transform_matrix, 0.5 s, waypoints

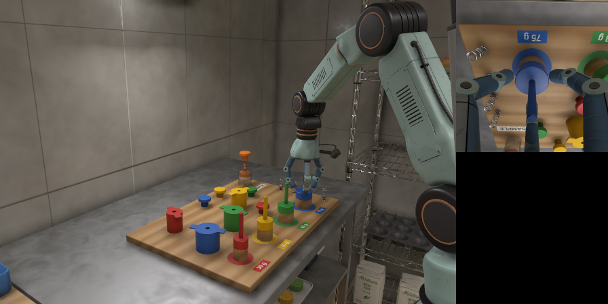R 395 -221 90, -1 0 -100, 41 91 0, 54, tips 0 -36 146, 30 17 146, -30 17 146. Base. Camera -92 721 477, 62 -74 -26, -76 -64 0
matrix: -0.913 0.408 -0.005 0.395 0.408 0.913 -0.001 -0.221 0.004 -0.003 -1.000 0.090; gripper: 0.054; thumb: 0.000 -0.036 0.146; index: 0.030 0.017 0.146; middle: -0.030 0.017 0.146
base: 0.000 0.000 0.000

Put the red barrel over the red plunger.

matrix: -0.913 0.408 -0.005 0.395 0.408 0.913 -0.001 -0.221 0.004 -0.003 -1.000 0.100; gripper: 0.059; thumb: 0.000 -0.037 0.146; index: 0.033 0.019 0.146; middle: -0.033 0.019 0.146
